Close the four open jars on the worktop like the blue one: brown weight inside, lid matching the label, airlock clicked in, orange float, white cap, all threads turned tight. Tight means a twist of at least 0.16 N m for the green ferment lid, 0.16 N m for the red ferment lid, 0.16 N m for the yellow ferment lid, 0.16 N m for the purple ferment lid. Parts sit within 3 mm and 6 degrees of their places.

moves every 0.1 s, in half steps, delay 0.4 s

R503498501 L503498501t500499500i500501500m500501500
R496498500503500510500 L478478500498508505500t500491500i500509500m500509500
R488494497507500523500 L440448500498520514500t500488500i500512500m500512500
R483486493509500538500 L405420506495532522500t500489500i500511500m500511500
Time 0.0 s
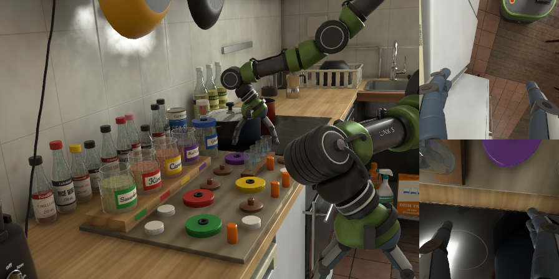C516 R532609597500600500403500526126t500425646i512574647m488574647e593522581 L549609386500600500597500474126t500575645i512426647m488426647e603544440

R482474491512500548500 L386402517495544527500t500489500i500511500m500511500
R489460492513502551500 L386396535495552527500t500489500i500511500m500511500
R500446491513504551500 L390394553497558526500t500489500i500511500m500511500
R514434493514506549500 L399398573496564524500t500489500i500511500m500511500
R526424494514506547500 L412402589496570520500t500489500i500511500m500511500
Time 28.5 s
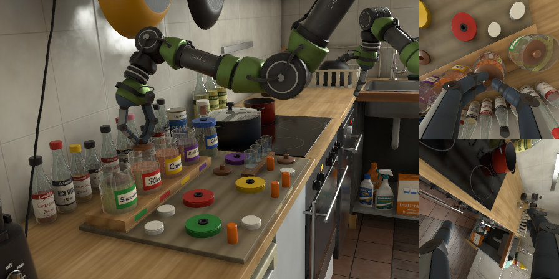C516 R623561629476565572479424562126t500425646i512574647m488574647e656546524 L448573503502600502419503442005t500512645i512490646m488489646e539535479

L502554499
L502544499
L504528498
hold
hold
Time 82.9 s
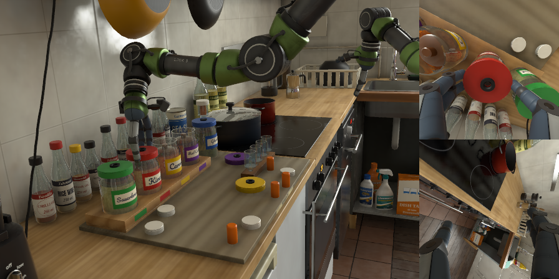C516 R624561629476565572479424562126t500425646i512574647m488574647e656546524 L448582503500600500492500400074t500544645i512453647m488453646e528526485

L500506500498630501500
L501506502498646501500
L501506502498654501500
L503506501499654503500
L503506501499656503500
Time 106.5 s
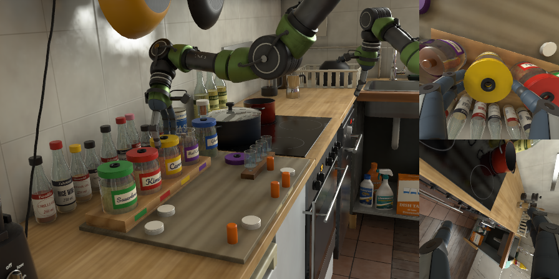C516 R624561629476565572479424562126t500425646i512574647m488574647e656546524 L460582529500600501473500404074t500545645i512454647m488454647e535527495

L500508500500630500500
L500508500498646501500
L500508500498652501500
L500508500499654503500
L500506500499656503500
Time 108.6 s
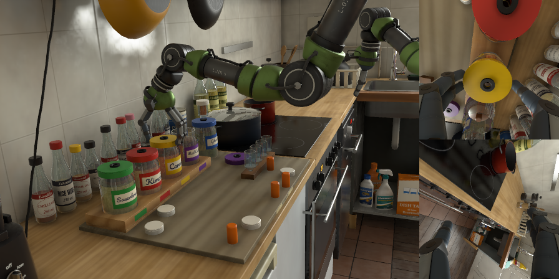C516 R623561629476565572479424562126t500425646i512574647m488574647e656546524 L460583529501600500403501523080t500548645i512451646m488450646e549540480

L499496498499346503500
L499496498499346503500
L499496498496354502500
L500496496496392502500
hold
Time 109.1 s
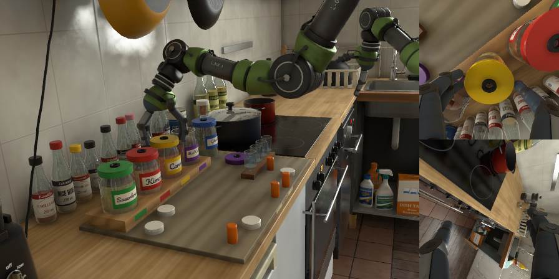C516 R623561629476565572479424562126t500425646i512574647m488574647e656546524 L460583529501600501418502442088t500553645i512447647m488448646e544535488

L503496496498472501500
hold
hold
hold
Lt500494500i500504500m500504500
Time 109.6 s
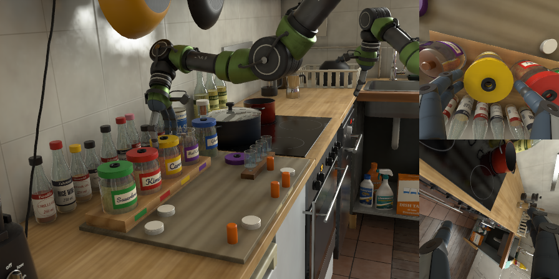C516 R623561629476565572479424562126t500425646i512574647m488574647e656546524 L460583529500600500473500404088t500553645i512447647m488448646e535527495

Li500505500m500505500
Lt500494500i500505500m500505500
Lt500494500i500505500m500505500
Lt500499500i500505500m500505500
Lt500496500i500503500m500503500
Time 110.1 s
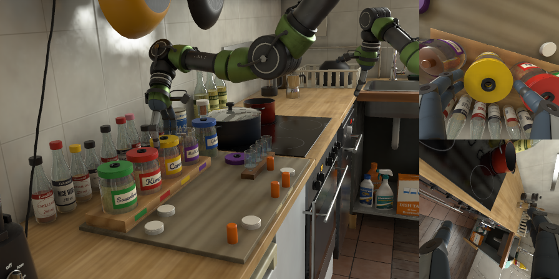C516 R623561629476565572479424562126t500425646i512574647m488574647e656546524 L460582529500600500474500404080t500548645i512451646m488451646e535526495

Lt500487500i500509500m500509500
Lt500478497i500516499m500516499
L501500497500508500500t500475497i500518499m500518499
L502504499502546499500t500475496i500520498m500520498
L502508499502590499500
L503508501500626500500
L502508499500644500500
L502508499498652501500
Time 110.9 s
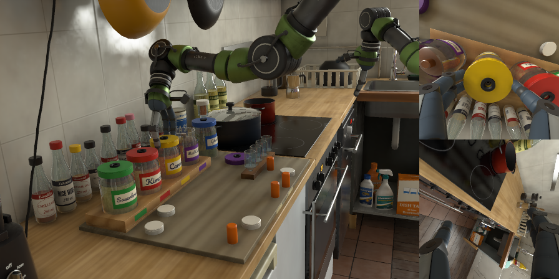C516 R623561629476565572479424562126t500425646i512574647m488574647e656546524 L460583529500600500463500407074t500545645i512453646m488454646e535527495

L502506499501654502500
L502506499501654502500
L502506499501648502500
L502506499502610504500
hold
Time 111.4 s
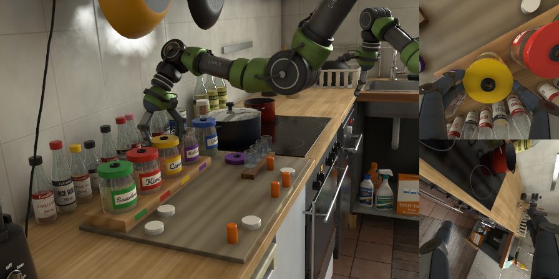C516 R623561629476565572479424562126t500425646i512574647m488574647e656546524 L460583529501600500406501466074t500545645i512453646m488454646e546537486

L501504497
hold
hold
hold
L501500497t500482498i500515499m500515499
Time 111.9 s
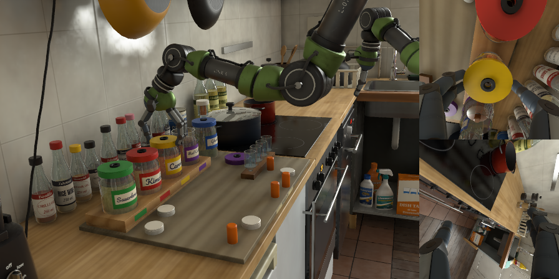C516 R624561629476565572479424562126t500425646i512574647m488574647e656546524 L460583530500600500405500532074t500545645i512453646m488454646e549540480

L503498496t500494500i500505500m500505500
Lt500501500i500499500m500499500
L503498496500494500500t500502500i500498500m500498500
L503498496499456498500t500503500i500497500m500497500
L503498496499412498500t500504500i500496500m500496500
L502498499500374500500t500507500i500496500m500495500
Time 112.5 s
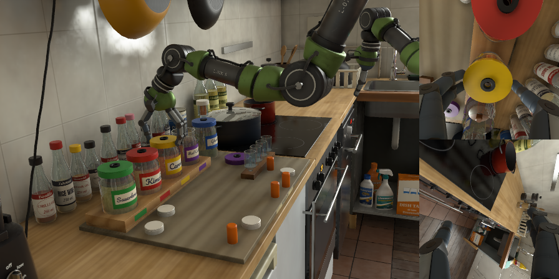C516 R623561629476565572479424562126t500425646i512574647m488574647e656546524 L460583530500600500405500533077t500546645i512451646m488452646e550540480

L500498500499356503500i500498500m500498500
L500496500499348503500t500503500
L500496500499346503500
L500496500498346501500
L499496498496354502500
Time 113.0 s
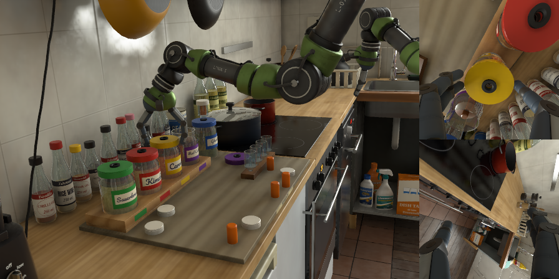C516 R623561629476565572479424562126t500425646i512574647m488574647e656546524 L460583529501600501405502470089t500554645i512447646m488448646e547538484

L498496496496392502500
L500496496496436502500
hold
hold
hold
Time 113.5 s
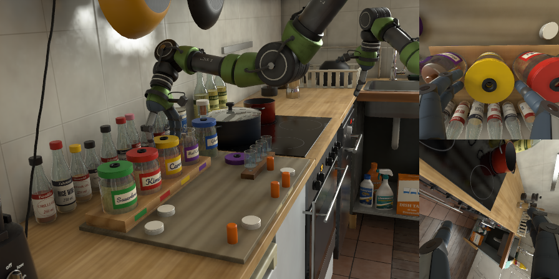C516 R623561629476565572479424562126t500425646i512574647m488574647e656546524 L460583529500600500467500406089t500554645i512447646m488448646e536528494

hold
Lt500494500i500505500m500505500
Lt500493500i500506500m500506500
Lt500493500i500506500m500506500
Lt500494500i500506500m500506500
